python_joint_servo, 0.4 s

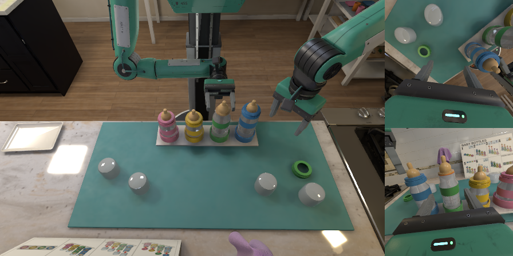R joints 14 13 -87 105 -74 -88 -93, 394 52 108, 100 0 -3, 0 -100 0, 76. L joints 98 46 -118 113 -94 68 15, 517 226 179, 0 0 -100, -78 -63 0, 78. Torso joints 856. Base. Camera 905 -28 668, -60 -3 -80, -2 100 -2
right.servo_j([0.242, 0.223, -1.524, 1.826, -1.285, -1.535, -1.618])
right.gripper.move(0.076)
left.servo_j([1.706, 0.811, -2.056, 1.973, -1.639, 1.179, 0.260])
left.gripper.move(0.078)
torso.move(0.856)
base.move(0.000, 0.000, 0.000)

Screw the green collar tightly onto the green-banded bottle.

right.servo_j([0.241, 0.223, -1.524, 1.826, -1.286, -1.535, -1.617])
left.servo_j([1.600, 0.825, -2.068, 1.814, -1.678, 1.104, 0.412])
